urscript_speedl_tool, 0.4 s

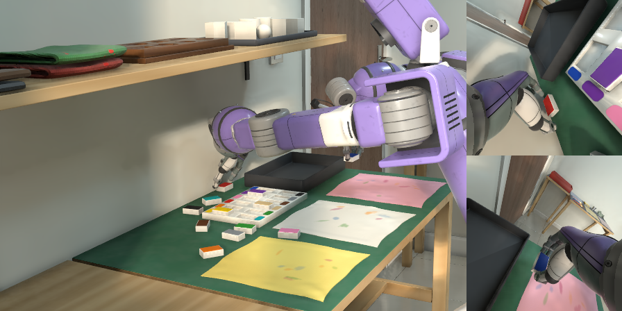R 334 474 1978, 0 100 0, 58 1 82, 42, tips 15 18 125, 23 75 125, 6 74 125, -10 43 56. L -43 514 1878, -39 89 24, -53 0 -85, 44, tips 15 -7 124, 15 -87 125, 6 -44 74, -10 -41 66. Base. Camera 544, -1 23 97, 100 3 0

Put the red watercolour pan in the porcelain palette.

speedl(in_tool([0.000, 0.000, 0.000, 0.00, 0.00, 0.00]), a=5) # right
rq_move(184) # right
set_thumb([0.000, 0.000, 0.000]) # right
set_index([0.000, 0.000, 0.000]) # right
set_middle([0.000, 0.000, 0.000]) # right
set_ring([0.000, 0.000, 0.000]) # right
speedl(in_tool([0.009, 0.000, 0.022, 0.00, 0.00, 0.00]), a=5) # left
rq_move(138) # left
set_thumb([0.000, 0.000, 0.000]) # left
set_index([0.000, 0.000, 0.000]) # left
set_middle([0.000, 0.000, 0.000]) # left
set_ring([0.000, 0.000, 0.000]) # left
set_base([0.000, 0.000, 0.000])
